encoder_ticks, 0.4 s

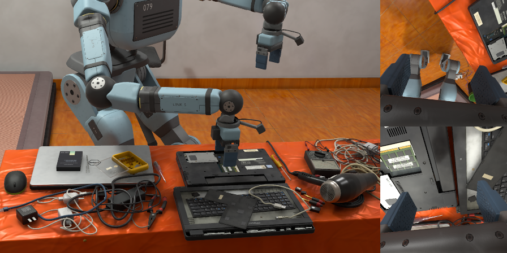R joints 49 36 -46 74 54 -95 -21, 693 -371 119, 0 0 -100, 71 -70 0, 94. L joints 83 13 -79 82 82 -98 68, 628 -3 320, 0 0 -100, 0 -100 0, 94. Torso joints 293. Camera 1372 -1628 850, -50 76 -41, 82 56 6
2601,2455,1523,2894,2663,968,1805,94,2989,2192,1147,2980,2977,933,2823,94,293

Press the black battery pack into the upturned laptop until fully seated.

2575,2550,1552,3017,2721,922,1828,94,2989,2192,1147,2979,2977,933,2822,94,293
